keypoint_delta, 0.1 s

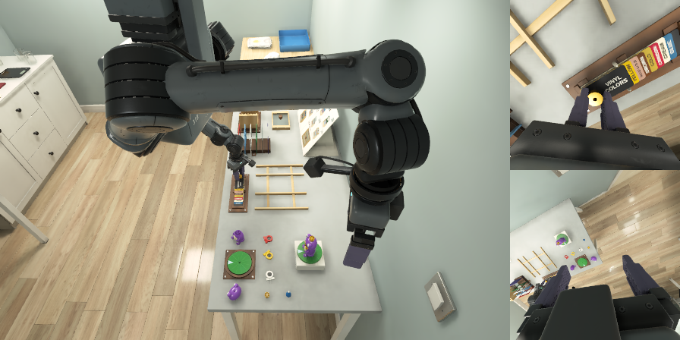R 154 449 270, 0 100 0, -28 0 -96, 94. L -128 1059 983, 0 100 0, -70 0 -71, 24. Base. Camera 1109, -3 72 69, 100 5 0

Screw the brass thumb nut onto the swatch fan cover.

R500500500 L500501500502500512497500487 B500500500
